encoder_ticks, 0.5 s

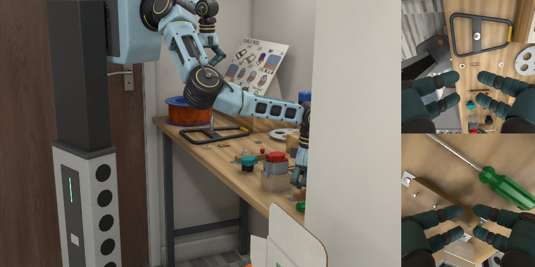R joints -27 40 35 76 -132 78 -49, 227 -617 26, 0 0 -100, -98 -22 0, 12, tips 19 -14 109, 19 14 109, -19 14 109, -19 -14 109. L joints 93 14 -94 92 -88 87 50, 439 -15 290, 0 1 -100, 89 -46 0, 22, tips 19 19 109, 19 -19 109, -19 -19 109, -19 19 109. Torso joints 828. Base. Camera -914 -1341 575, 68 68 -28, 71 -71 -1
1742,2507,2441,2913,550,2937,1492,12,19,-14,109,19,14,109,-19,14,109,-19,-14,109,3105,2209,978,3091,1052,3035,2617,22,19,19,109,19,-19,109,-19,-19,109,-19,19,109,828,0,0,2048

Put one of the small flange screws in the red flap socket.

1744,2505,2437,2908,548,2930,1491,11,19,-12,109,19,12,109,-19,12,110,-19,-12,109,3105,2209,978,3091,1052,3035,2617,22,19,20,109,19,-19,109,-19,-19,109,-19,19,109,828,0,0,2048
